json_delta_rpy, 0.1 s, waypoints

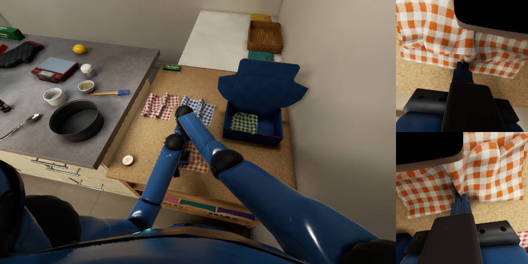R 547 125 18, -8 1 -100, 7 100 1, 2. L 430 132 19, 5 0 -100, -7 -100 0, 2. Base. Head 7 56. Camera 102 9 810, 55 7 -83, 12 -99 0

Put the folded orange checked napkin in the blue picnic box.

{"right": {"position": {"x": -0.2, "y": -0.7, "z": 26.9}, "rotation": {"roll": -0.5, "pitch": 0.4, "yaw": 0.1}, "grip": 0.00}, "left": {"position": {"x": 0.6, "y": 0.2, "z": 27.0}, "rotation": {"roll": -0.2, "pitch": 0.1, "yaw": -0.2}, "grip": 0.00}, "base": {"forward": 0.0, "left": -0.5, "turn_left": 0.0}, "head": {"pan": 0.3, "tilt": -0.2}}
